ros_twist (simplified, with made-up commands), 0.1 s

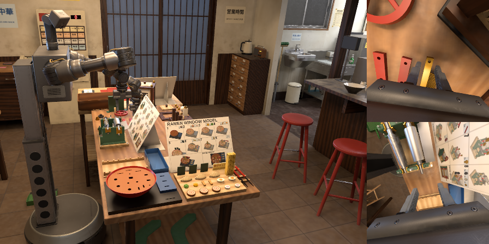R 430 -120 282, -1 1 -100, 100 0 -1, 49. L 601 374 14, 0 0 -100, 100 9 0, 35. Base. Camera 215 -1938 941, 30 87 -38, 95 -31 4

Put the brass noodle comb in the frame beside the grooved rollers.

right_twist: {linear: {x: 0.000, y: 0.000, z: 0.000}, angular: {x: 0.00, y: 0.00, z: 0.00}}
right_gripper: {position: 0.049}
left_twist: {linear: {x: -0.008, y: 0.000, z: -0.002}, angular: {x: 0.00, y: 0.00, z: 0.00}}
left_gripper: {position: 0.000}
cmd_vel: {linear: {x: 0.000, y: 0.000}, angular: {z: 0.00}}
